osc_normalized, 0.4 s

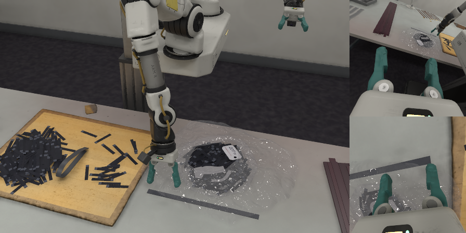R 112 -553 42, 10 -31 -95, -99 2 -11, 64. L 392 110 261, 8 -97 -23, -100 -8 1, 72. Camera 370 -1316 838, -23 78 -58, 96 28 0

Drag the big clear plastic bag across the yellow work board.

[0.000, -0.068, -0.075, 0.000, 0.000, 0.000, -0.78, -0.001, 0.002, 0.000, 0.000, 0.000, 0.000, -1.00]
